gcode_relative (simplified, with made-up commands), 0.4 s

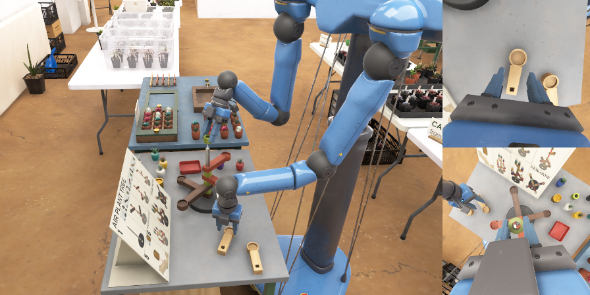R 430 -188 310, 44 16 -88, 35 -94 0, 30. L 474 53 68, -12 -12 -98, -69 73 0, 48. Base. Camera 960 831 989, -42 -73 -53, -87 49 2

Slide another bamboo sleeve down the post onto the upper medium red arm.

T1 G91 G1 X-0.5 Y0.0 Z-20.8 A0.0 B0.0 C0.0 S19.8
